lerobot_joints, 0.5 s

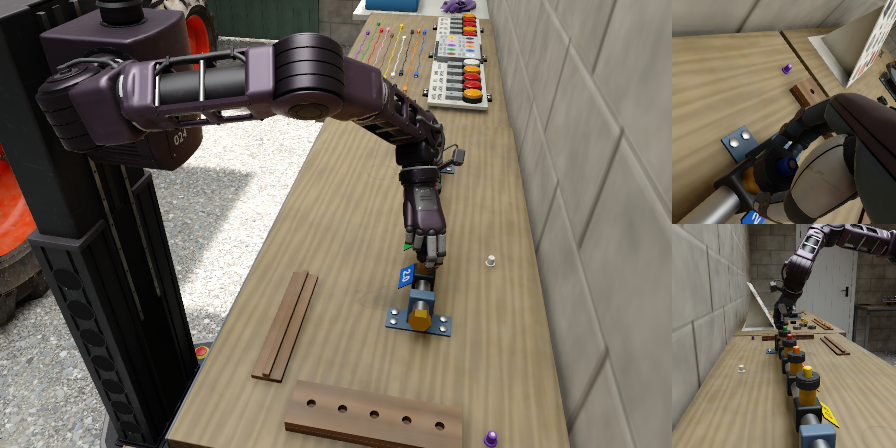R joints 105 -1 -135 75 94 -81 142, 549 -46 949, 0 0 -100, 33 -94 0, 37, tips 12 14 105, 20 64 105, 5 64 105, -8 34 49, -18 33 44. Torso joints 702. Base. Camera 532 -716 1495, -16 78 -60, 98 21 0
{"j1.pos": 104.6, "j2.pos": -1.3, "j3.pos": -134.7, "j4.pos": 75.2, "j5.pos": 93.8, "j6.pos": -80.7, "j7.pos": 141.6, "grip.pos": 46, "thumb_x.pos": 12.0, "thumb_y.pos": 14.2, "thumb_z.pos": 104.5, "index_x.pos": 20.5, "index_y.pos": 64.4, "index_z.pos": 105.4, "middle_x.pos": 4.7, "middle_y.pos": 64.2, "middle_z.pos": 105.1, "ring_x.pos": -8.1, "ring_y.pos": 33.9, "ring_z.pos": 49.0, "little_x.pos": -18.3, "little_y.pos": 33.4, "little_z.pos": 44.2, "t1.pos": 702.1, "forward.pos": 0.0, "left.pos": 0.0, "turn_left.pos": 0.0}

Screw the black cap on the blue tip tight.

{"j1.pos": 106.8, "j2.pos": 12.2, "j3.pos": -131.7, "j4.pos": 96.8, "j5.pos": 64.9, "j6.pos": -65.0, "j7.pos": 121.2, "grip.pos": 47, "thumb_x.pos": 12.2, "thumb_y.pos": 13.8, "thumb_z.pos": 104.5, "index_x.pos": 20.5, "index_y.pos": 64.8, "index_z.pos": 105.4, "middle_x.pos": 4.7, "middle_y.pos": 65.3, "middle_z.pos": 105.2, "ring_x.pos": -8.0, "ring_y.pos": 34.4, "ring_z.pos": 54.2, "little_x.pos": -17.4, "little_y.pos": 33.5, "little_z.pos": 47.0, "t1.pos": 701.6, "forward.pos": 0.1, "left.pos": 0.0, "turn_left.pos": 0.0}
